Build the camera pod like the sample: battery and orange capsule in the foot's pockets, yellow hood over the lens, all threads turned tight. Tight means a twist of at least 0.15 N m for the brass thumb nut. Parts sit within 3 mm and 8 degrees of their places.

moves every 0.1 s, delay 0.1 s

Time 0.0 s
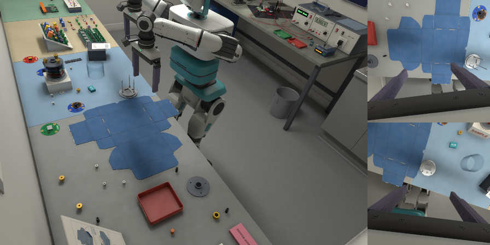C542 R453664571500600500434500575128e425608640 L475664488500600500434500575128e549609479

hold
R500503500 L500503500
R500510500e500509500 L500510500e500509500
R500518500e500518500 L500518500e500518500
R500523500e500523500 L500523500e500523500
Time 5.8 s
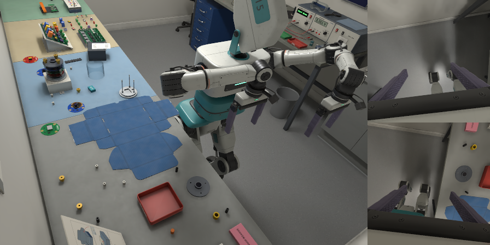C542 R579678444500600500413500450128e506623430 L664679450500600500414500450128e687623521

hold
L499499501
hold
hold
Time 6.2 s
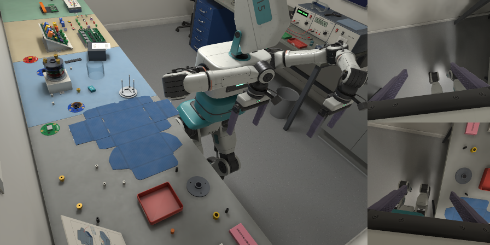C542 R579678445500600500414500450128e506623430 L664678451500600500414500450128e686623521

hold
hold
R497505496500501500460
R492510490500503500460
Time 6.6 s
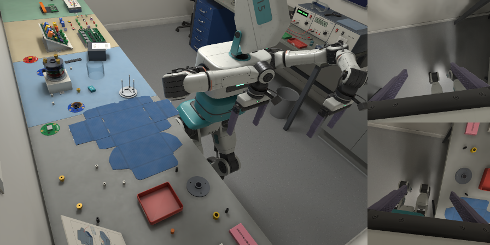C542 R578679444500600500413500450128e505623430 L664678451500600500414500450128e686623521

R483513479500506500460
R475514470500508500500
R470514464500509500500
R469513461499509500460e471517506
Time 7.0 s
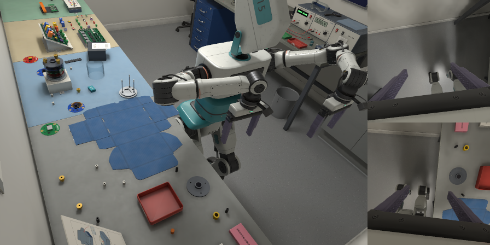C542 R569685431500600501408501460091e495631429 L664678451500600500414500450128e687623521

R468512460499509501460e474516507
R468511460499509501460e478515507
R468511461500509500463e480513508
R468511461500510500500
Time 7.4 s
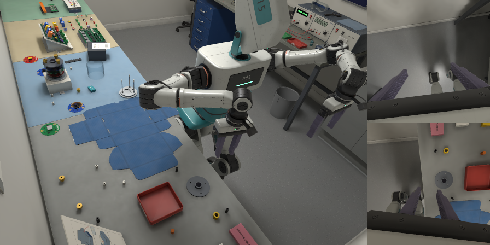C542 R556690413500600501404501473028e484638432 L664678451500600500414500450128e687623521

R468512461499510501500
R469513461499509501500
R469513461499509500500
R469513461499509500500
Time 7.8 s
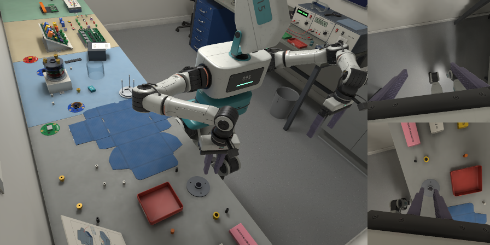C542 R542696396500600501401501488027e479643434 L664678451500600500414500450128e687623521

R469514461499509501500
R469516461499510501500
R470518462499510500500e502502498
R470519463499509500500
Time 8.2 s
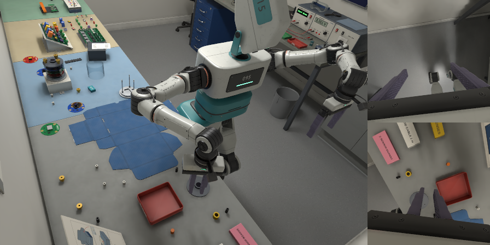C542 R529703378500600501400500502027e479646433 L664678451500600500414500450128e687623521

R472522463499509500500
R474527465499509501500
R478531470499507501500
R483533476499504500500
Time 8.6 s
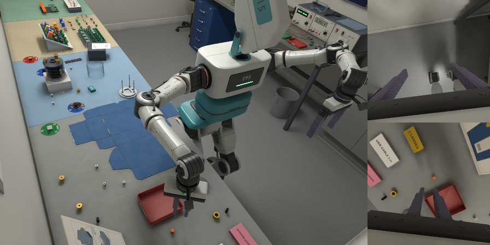C542 R517714363500600501401500515027e484649430 L664678451500600500414500450128e687623521

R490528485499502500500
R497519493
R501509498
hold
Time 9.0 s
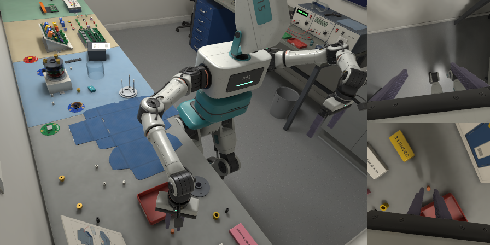C542 R515723359500600501401500517027e486652428 L664678451500600500414500450128e687623521

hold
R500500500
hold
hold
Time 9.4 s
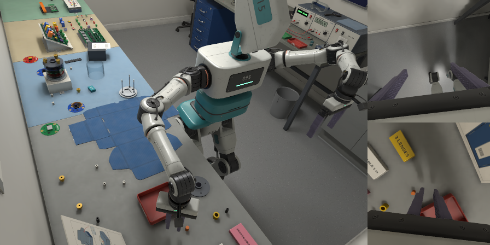C542 R515723359500600500401500517027e486652428 L664678451500600500414500450128e687623521

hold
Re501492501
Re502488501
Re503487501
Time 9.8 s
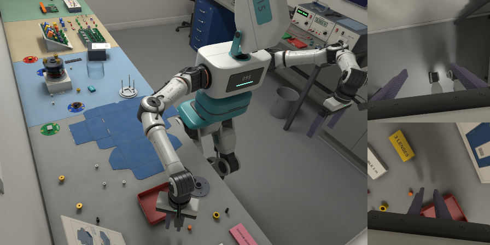C542 R515723359500600500401500517027e487649428 L664678451500600500414500450128e687623521

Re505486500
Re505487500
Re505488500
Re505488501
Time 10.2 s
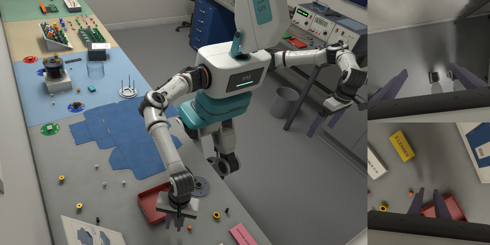C542 R515723359500600500401500517027e489643428 L664678451500600500414500450128e687623521

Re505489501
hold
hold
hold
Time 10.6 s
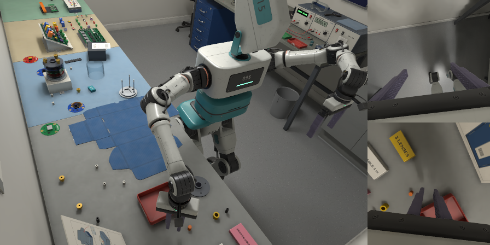C542 R515723359500600500401500517027e490641428 L664678451500600500414500450128e686623521

R500498500500502500500
R501494500500505500500
R504489501500509500500e498500501
R508485502500513500500e498500501
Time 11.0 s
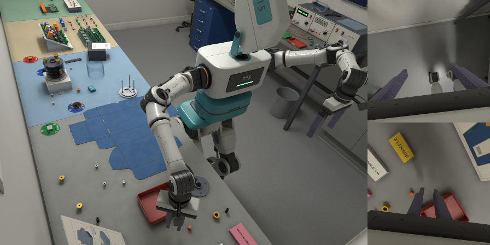C542 R515721359500600500403500524027e490640428 L664678451500600500414500450128e686623521

R513487503500515500500e499500501
R517491504500516500500
R519498505500516500500e502502498
R520504504500516500500e502507497
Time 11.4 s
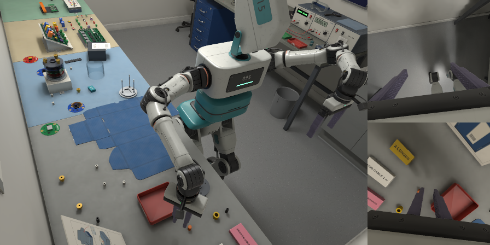C542 R522717361500600500411500546027e490640428 L664678451500600500414500450128e686623521

R516510504500515500500e501509497
R512513503500513500500e500510498
R507513501500509499500e499509499
R503511500500505499500e499508499
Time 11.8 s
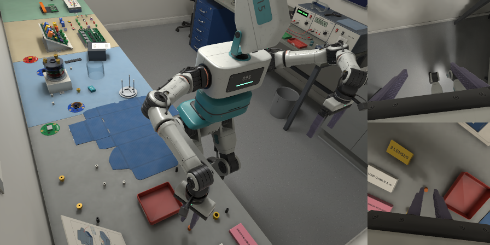C542 R528722362500600500422500563027e491644427 L664678451500600500414500450128e687623521

R501506500
hold
hold
hold
R502504500
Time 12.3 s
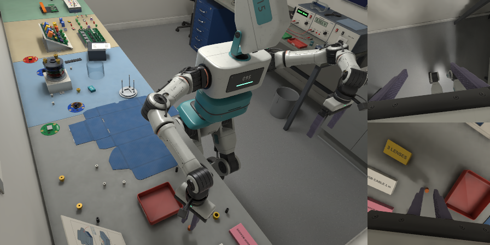C542 R528723363500600500423500564027e490646427 L664678451500600500414500450128e686623521

R505508501
R506513501
R504516501
R502514501
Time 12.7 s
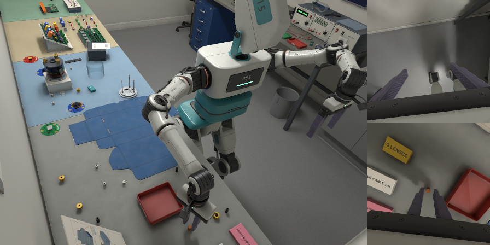C542 R530728363500600500423500564027e491647426 L664678451500600500414500450128e686623521

R501510500
hold
hold
R500500500500500500472
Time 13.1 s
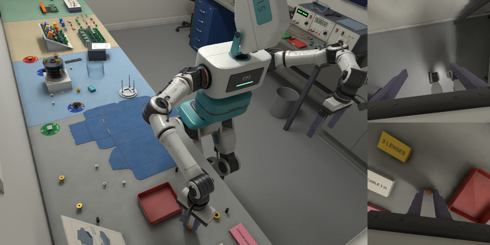C542 R530731363500600500423500564027e492648426 L664678451500600500414500450128e686623521

hold
hold
hold
hold
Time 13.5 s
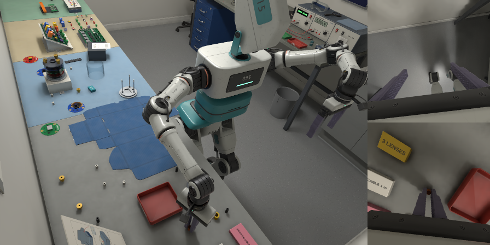C542 R530731363500600500423500564012e492648426 L664678451500600500414500450128e686623521

hold
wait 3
Re503492500
Re506485500
Re507485500
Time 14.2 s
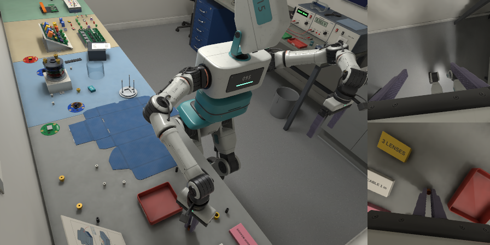C542 R530731363500600500423500564012e493645426 L664678451500600500414500450128e686623521

Re507487500
Re507488500
hold
hold
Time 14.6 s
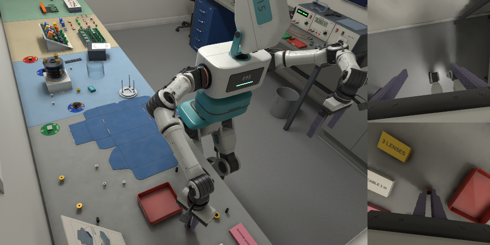C542 R530731363500600500423500564012e496641426 L664678451500600500414500450128e687623521

R500493500
R500485500500499500500e495500502
R501478500500494500500e493501503
R501476501500489500500e493500504
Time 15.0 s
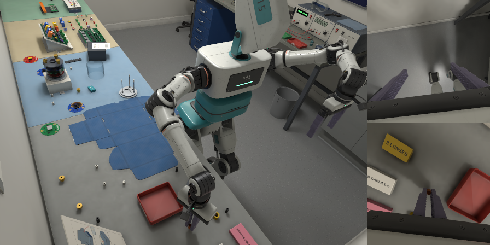C542 R530725363500600500421500561012e494641426 L664678451500600500414500450128e687623521

R503474502500485500500e494500503
R505475504500483500500e496500501
R507477506500483501500e497500501
R510479508500483501500e498500501
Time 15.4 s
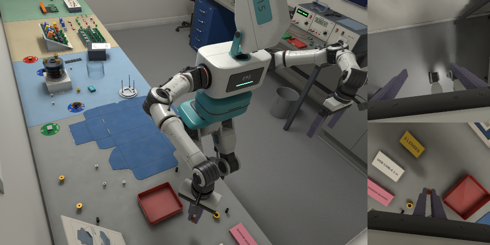C542 R533714365500600499408500540012e491640428 L664678451500600500414500450128e687623521

R512481509501482500500
R514482509501482500500
R516483511500483500500
R517485512500483500500
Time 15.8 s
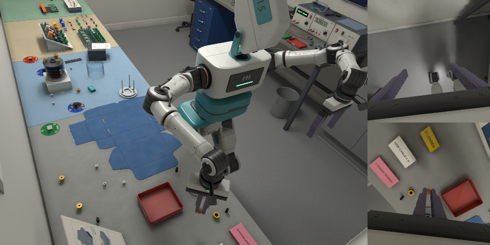C542 R538706369500600500401500514012e492638428 L664678451500600500414500450128e686623521

R518487512500482500500
R519489513500482500500
R519491514501483500500
R519493514501483500500
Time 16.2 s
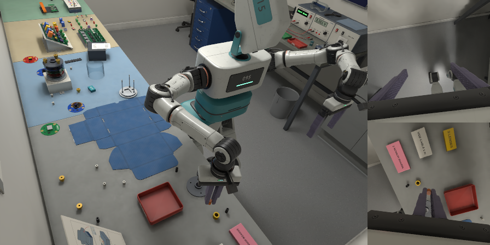C542 R546701375500600500401500486012e493636428 L664678451500600500414500450128e686623521

R520495514500483500500
R519497513500485499500
R516500511501491499500
R513503509e505496499
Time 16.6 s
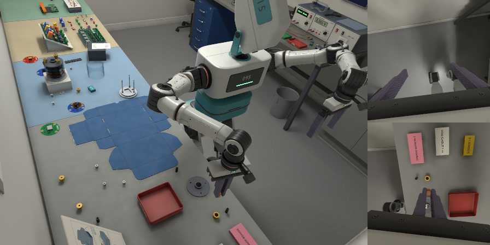C542 R554700381500600500406500466012e495636428 L664678451500600500414500450128e686623521

R508503505
hold
hold
R499500500
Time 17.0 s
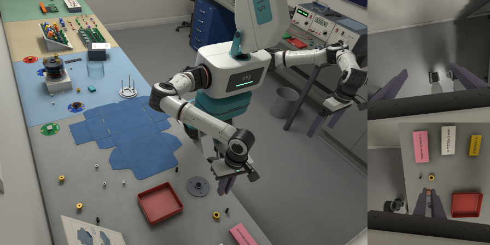C542 R556701383500600500406500466012e496635428 L664678451500600500414500450128e687623521

B499500500
B497500500
B492500500
B487500500
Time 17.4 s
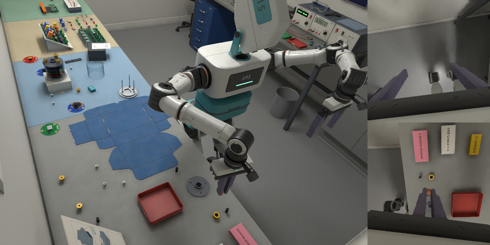C542 R555701384500600501406500466012e495635429 L664679452500600500414500450128e686623523

B481500500
R500499501499500500500 B475500500
B470500500
B465500500
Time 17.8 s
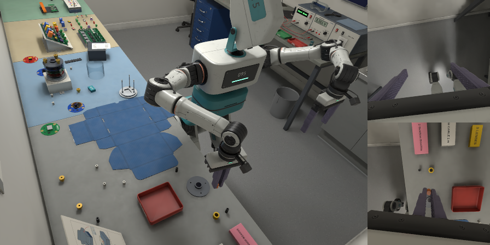C542 R550700393500600500406500466012e489635438 L658679461500600500414500450128e680623532

R500500500 B461500500
B456500501
B452500501
B448500500
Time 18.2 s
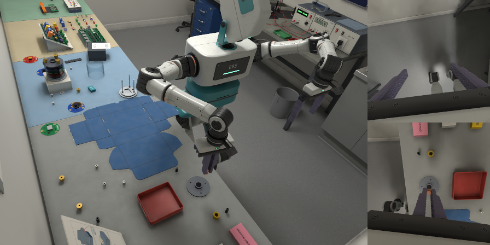C542 R541701410500600500406500466012e480635455 L649679478500600500414500449128e671623548

B444500500
B440500500
B437500500
B435500501
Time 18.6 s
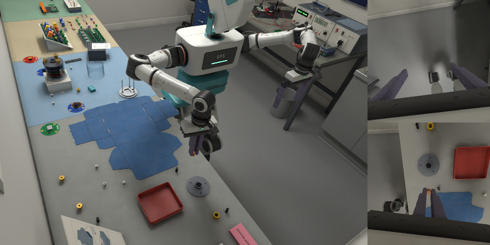C542 R527700432500600500406500466012e467635477 L635678500500600500414500449128e658623571

B433500501
B431500500
B429500500
B428500501
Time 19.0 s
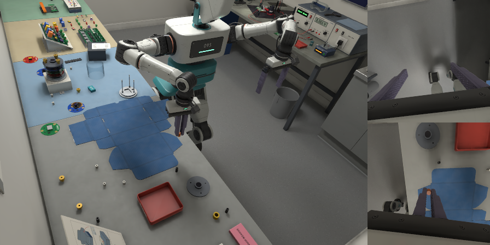C542 R512700459500600500406500466012e451635504 L620678527500600500414500449128e642623598

B428500501
B428500500
B428500500
B428500500
